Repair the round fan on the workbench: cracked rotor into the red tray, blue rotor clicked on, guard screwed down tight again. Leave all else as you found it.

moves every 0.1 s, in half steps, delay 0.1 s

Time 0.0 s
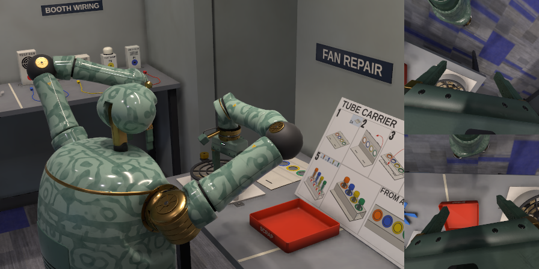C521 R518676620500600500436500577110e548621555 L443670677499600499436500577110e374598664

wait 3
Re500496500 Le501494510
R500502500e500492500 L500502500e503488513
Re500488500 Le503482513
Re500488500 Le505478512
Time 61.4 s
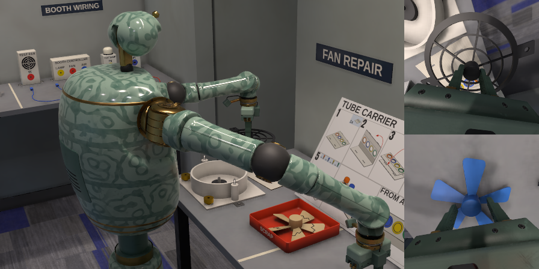C521 R600721545500600500585500552068e538629542 L540696755500600500515500599034e469645742

R499500502500500500460
R498500499500500500460
R498500499500500500490
R498500499500500500490
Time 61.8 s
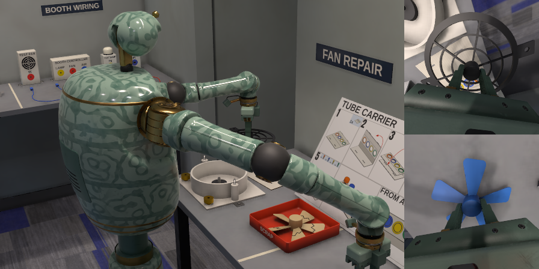C521 R600721545500600500585500552040e538629542 L540696755500600500515500599034e469645742

R498500499500500500490
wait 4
R500492500
R500480500
R500450500
R498424499
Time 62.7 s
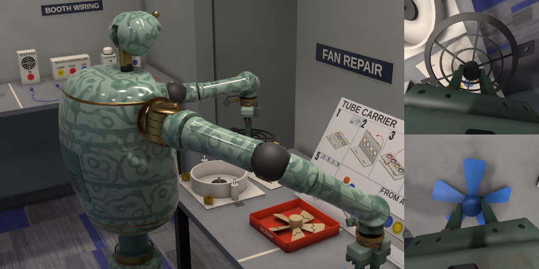C521 R600719545500600500585500552040e537627540 L540696755500600500515500599034e469645742

R498404499
R497398500
R497404503
R495418509499498502500
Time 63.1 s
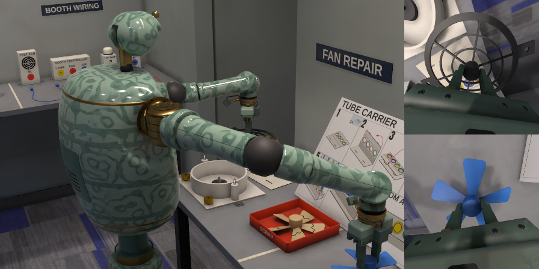C521 R600702545500600500585500552040e533621535 L540696755500600500515500599034e469645742

R484446528499490502500
R469474553500482500500
R455492577500476500500
R445496595500470500500
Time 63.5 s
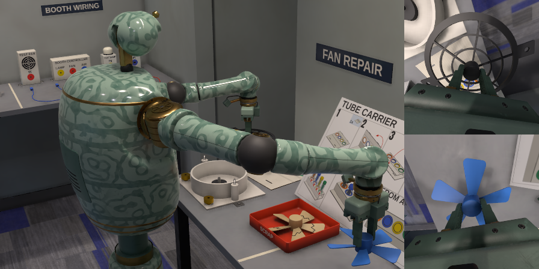C521 R597690551500600500582500557040e530619531 L540696755500600500515500599034e469645742

R440498604502466501500
R439498608502466501500
R438500607502466501500e515492513
R439500605502466501500e523488519
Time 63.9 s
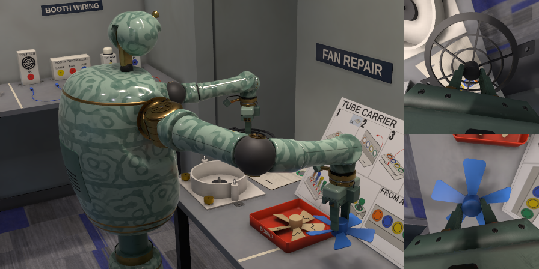C521 R584690574501600500565500576040e529619531 L540696755500600500515500599034e469645742

R439500605502468501500e528486529
R439500605502468501500
R439500608502466501500
R438500607500466503500
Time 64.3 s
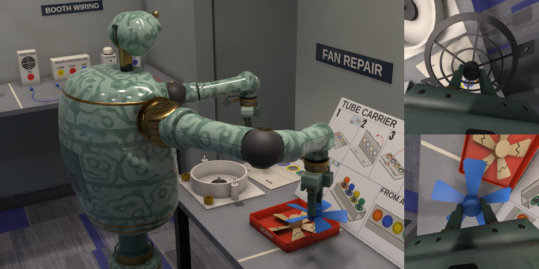C521 R572690596501600500545500589040e536616538 L540696755500600500515500599034e469645742

R439500605500466500500
R441498607502466501500
R441500607502466501500e546486585
R438500607502466501500
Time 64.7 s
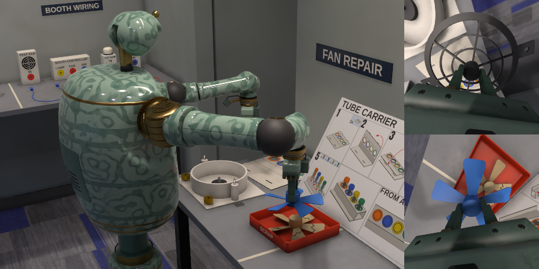C521 R562690615500600500525500597040e543615548 L540696755500600500515500599034e469645742

R438500607502466501500
R438498607502466501500
R441500607502468501500
R439500608502468501500
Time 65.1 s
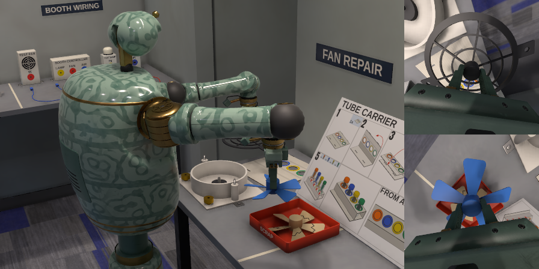C521 R549690636500600500501500600040e551612568 L540696755500600500515500599034e469645742

R438500607502466501500
R439498608500466500500
R438500607500466500500
R438500607502466501500
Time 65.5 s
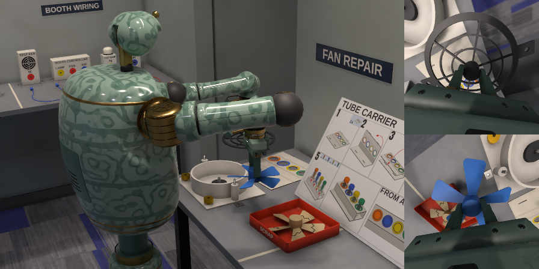C521 R536690661500600499474501597040e553612599 L540696755500600500515500599034e469645742

R439498605502466501500
R441498607503468500500
R439498608503468500500
R438500607502466501500
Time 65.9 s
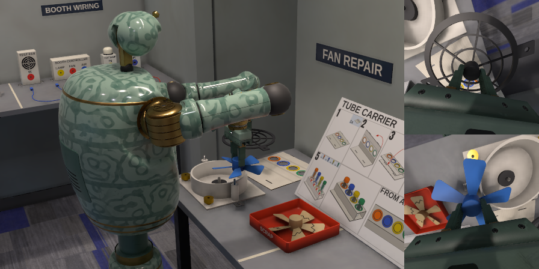C521 R524690683500600499452501588040e546613622 L540696755500600500515500599034e469645742

R442500602502468501500
R446500593502470501500
R461504569503478500500
R476512542503486500500
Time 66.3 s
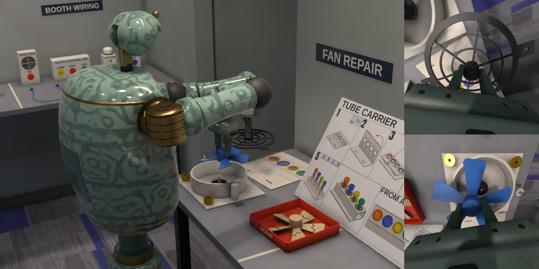C521 R514690701500600499436501577040e536615636 L540696756500600500515500599034e469645742

R489530520
R496548505
R500560500
R500562500
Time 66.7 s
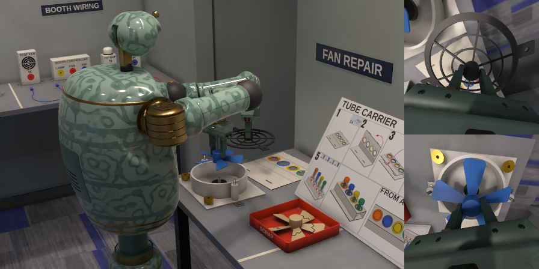C521 R510698707500600500431500572040e532621642 L540696755500600500515500599034e469645742

R499554502
R498542499
R500524500
R500510497
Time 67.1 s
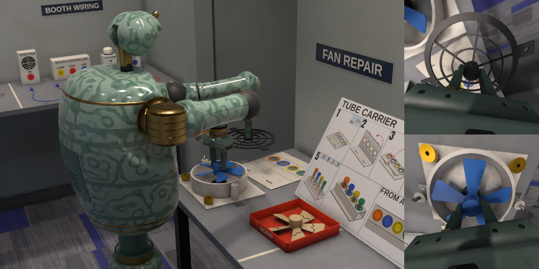C521 R510708707500600500431500572040e530627643 L540696756500600500515500599034e469645742

hold
hold
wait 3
R500502500
R498508499
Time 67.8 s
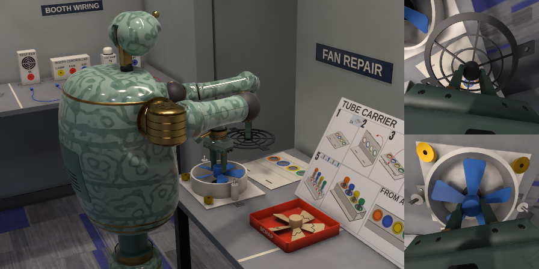C521 R510709707500600500431500572040e530627643 L540696755500600500515500599034e469645742

R497514500
R497514500
R498510499
R498506499
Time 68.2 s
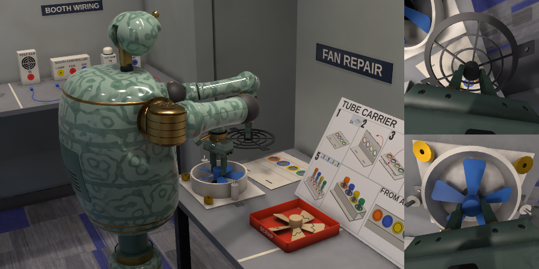C521 R510712707500600500431500573040e530629643 L540696755500600500515500599034e469645742

hold
R500500500
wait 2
R498504499
R498510499
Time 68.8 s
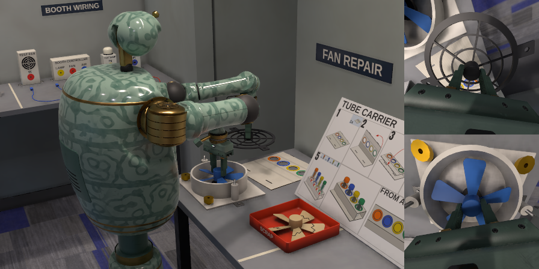C521 R510713707500600500431500572040e530630643 L540696755500600500515500599034e469645742

R500516500
R500520500
R498522499
R498520499
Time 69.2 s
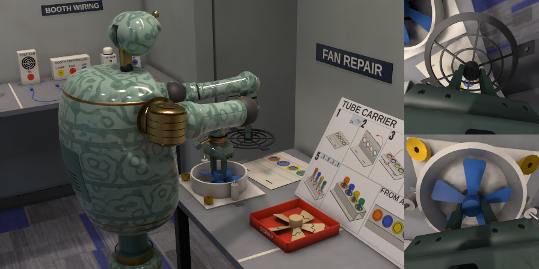C521 R510716707500600500431500573040e529632644 L540696755500600500515500599034e469645742

R500524500
R500528500
hold
hold
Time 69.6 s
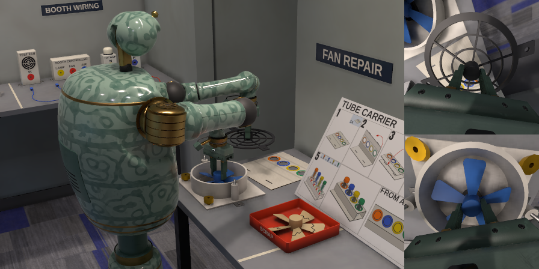C521 R510716706500600500431500573040e528632644 L540695755500600500515500599034e469645742

R500522500
R500516500
R500508500
R500498500
R500496500
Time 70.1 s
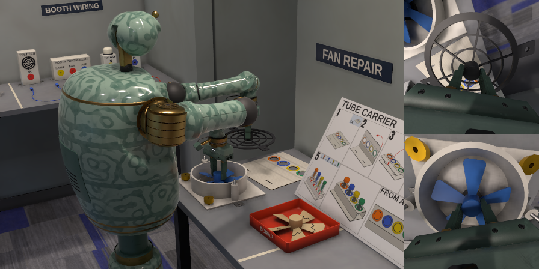C521 R510716706500600500431500573040e529632644 L540696755500600500515500599034e469645742

hold
hold
R499496502500500500518
hold
hold
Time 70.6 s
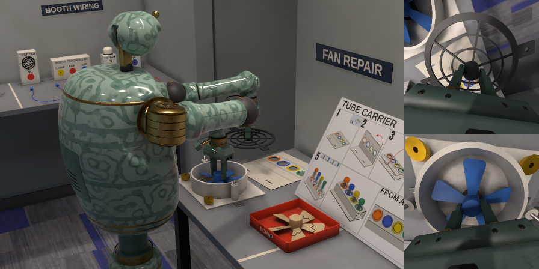C521 R510716707500600500431500573058e529632644 L540696755500600500515500599034e469645742

hold
R500494497
R500482497
R498456499
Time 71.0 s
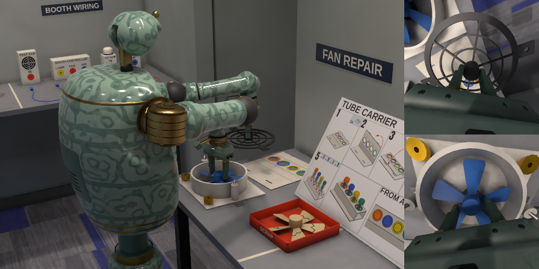C521 R510714707500600500431500573058e529630643 L540696755500600500515500599034e469645742

R498426499e515458491
R501414493
R506420484
R512444463 L498498496
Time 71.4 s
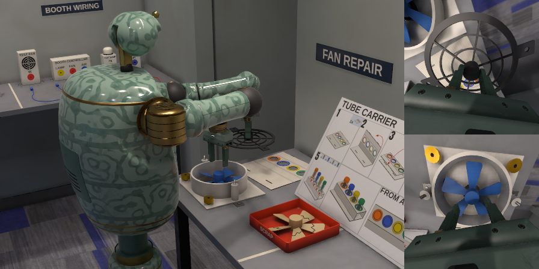C521 R510700706500600500431500573058e532623642 L540696755500600500516500599034e469645742

R521472437 L495500491
R529492415500492500500 L485500474
R535500404500480500500 L471498453
R536502400499462502500 L457498433
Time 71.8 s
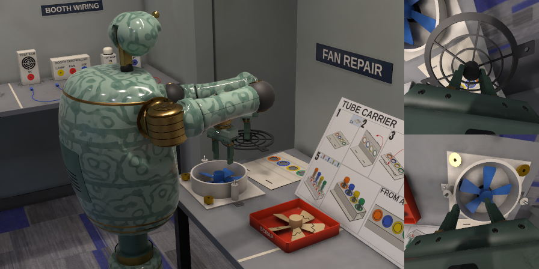C521 R515695692500600501428500570058e540616632 L538696752500600500515500599034e468647743

R534502399497440500500 L447500417
R534500399498434499500 L442500410
R536500397500448500500 L440500409499498502500
R533502403499470502500 L443500409
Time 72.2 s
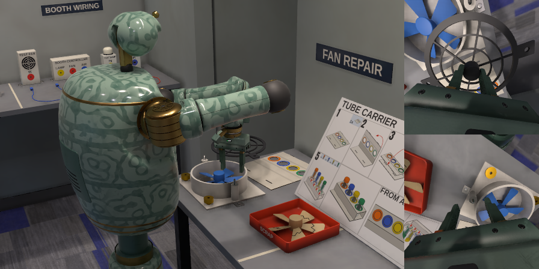C521 R522695672500600501407500538058e549611614 L528696735501600500515499599034e458653748

R529502415497486500500 L444500407
R521502437 L443504409e486508504
R512500463 L443512412e490514497
R504500485 L449520424e492518494
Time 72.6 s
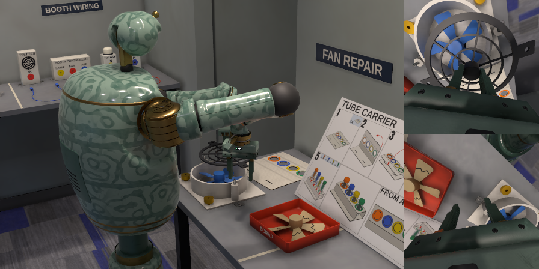C521 R528695656500600500404500529058e552608597 L516696717500600500515500599034e454654751

L463522444
L477520465
R500500500 L490510484
hold
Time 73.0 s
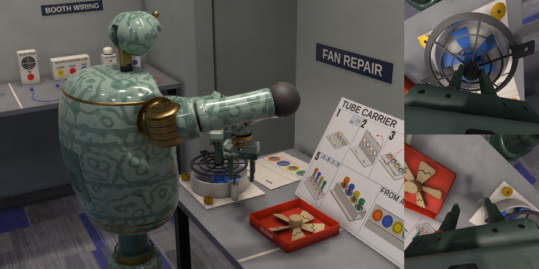C521 R528695655500600500404500529058e552608596 L509701706500600500515500599034e452658749

hold
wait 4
L500502500
L500508500500502500500
L498514499
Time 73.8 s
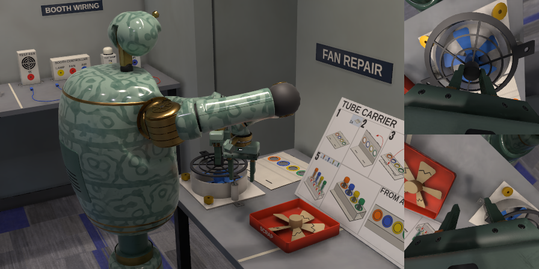C521 R528695655500600500404500529058e552608596 L509701706500600500515500599034e452659749

L498516499
L500514500
L500510500
hold
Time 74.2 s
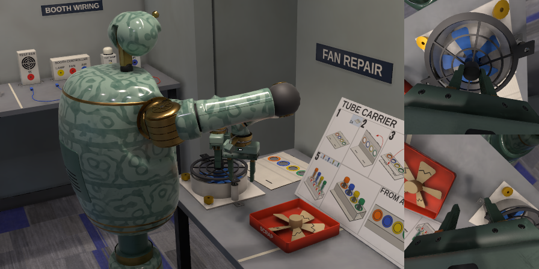C521 R528695655500600500404500529058e552608596 L509704706500600500516500599034e451660748

hold
hold
L498504499
L500510500
L500514500
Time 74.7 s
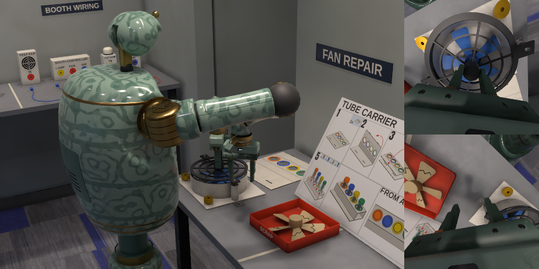C521 R528695655500600500404500529058e552608596 L509705706500600500515500599034e451661748

L498514499
L498508499
hold
hold
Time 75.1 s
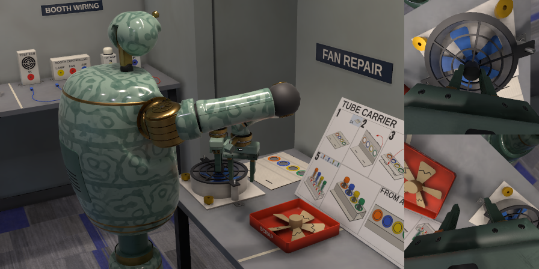C521 R528695655500600500404500529058e552608596 L509708706500600500515500599034e450663747

L500502500500500500521
hold
hold
hold
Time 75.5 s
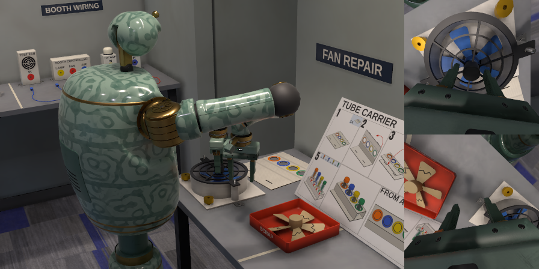C521 R528695655500600500404500529058e552608596 L509708706500600500515500599055e450663747

L498492499
L497482500
R496498502 L497472500e505488507
R489498507 L499464502
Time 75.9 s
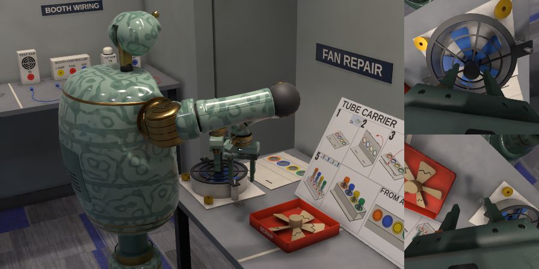C521 R528695656500600500404500529058e552608596 L509705706500600500516500599055e451661748

R472500515 L489468504
R447500529 L470482514
R426500543 L446494525
R413498552e481516583 L424500536
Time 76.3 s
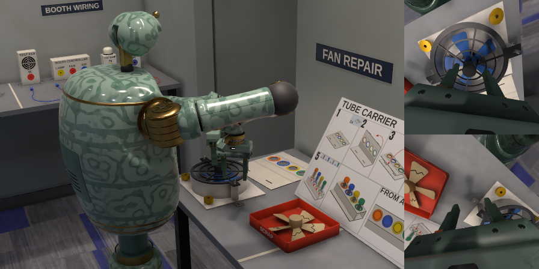C521 R521695660500600500404500529058e552609601 L505701708500600500516500599055e450658751

R413500552e478520580 L409500541500498500500
R418502549 L405500543e398492538
R437520536502500501495 L410504540500500500497e402494531
R461548522 L424514533
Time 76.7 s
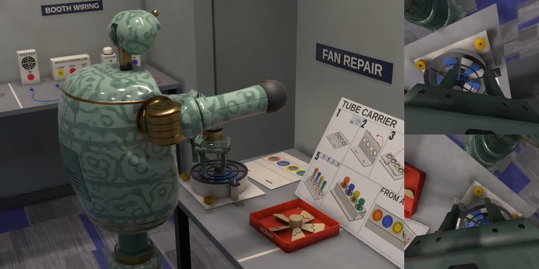C521 R502697671500600500404500529055e546614621 L484701718501600500515500599055e427657760

R482568509 L450530523
R496576502 L474556512
R500560500 L489558504502498501500
R500532500 L497536500
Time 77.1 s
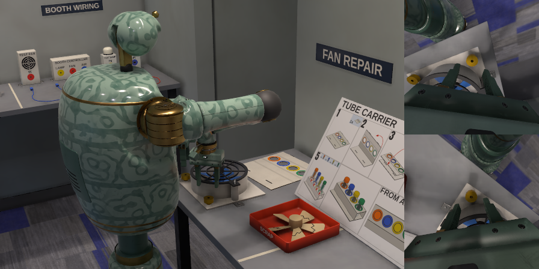C521 R500711672500600500404500529053e544624625 L477710721500600500515500599052e416659760

R500510500 L500514500
hold
hold
hold
hold
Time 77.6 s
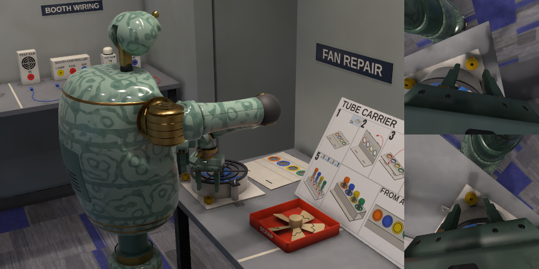C521 R500712673500600500404500529053e544625625 L477712721500600500514500599052e416660759

hold
R500506500 L498506499
R501514498 L498514499
R501530498 L498530499
R500542500 L500542500
R498546499 L500546500
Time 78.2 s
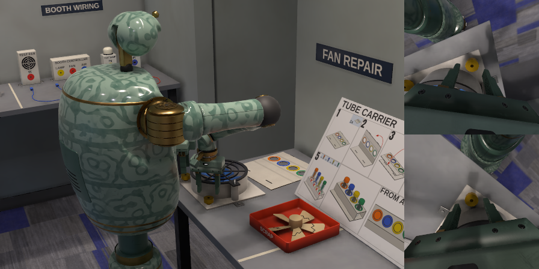C521 R501717673500600500404500529053e543628626 L477716721500600500514500599052e415663757

R500540500 L500542500e490524484
R500528500 L500528500e493518486
R500514500 L498514499
hold
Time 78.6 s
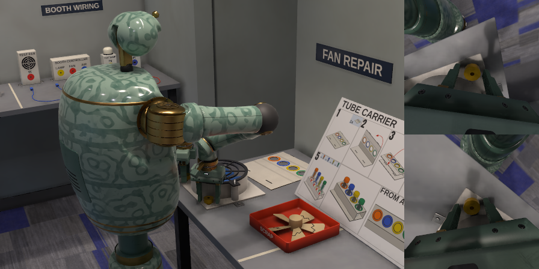C521 R500724673500600500404500529053e542633627 L477724721500600500514500599052e414667755

hold
L500498500
R500498500500500500460 L500498500500500500460
R500498500500500500460 L500498500500500500460
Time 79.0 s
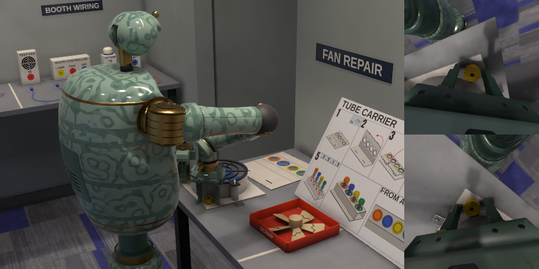C521 R500724673500600500404500529050e542633627 L477724721500600500514500599052e414667755

R500498500501500498465 L500500500500500500460
R498500499 L500500500500500500490
R498500499500500500500 L500500500500500500490
L500500500500500500490
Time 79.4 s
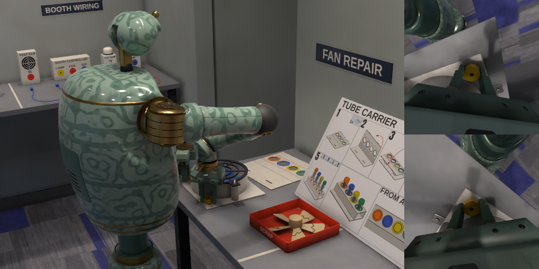C521 R500724672500600500404500529034e542633627 L477724721500600500514500599033e414666755

hold
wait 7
R500488500500500500508 L498486499500500500508
R500470500 L498470499
R500440500 L500440500
